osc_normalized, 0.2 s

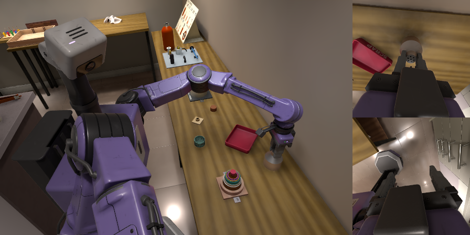R 328 -491 290, 0 0 -100, 0 -100 0, 94. L 632 176 81, 0 0 -100, 11 -99 0, 28. Base. Camera 337 -438 800, -11 76 -65, 99 6 -9

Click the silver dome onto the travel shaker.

[0.000, 0.000, 0.000, 0.000, 0.000, 0.000, -1.00, -0.015, -0.009, 0.109, 0.000, 0.000, 0.000, 0.83, 0.000, 0.000, 0.000]
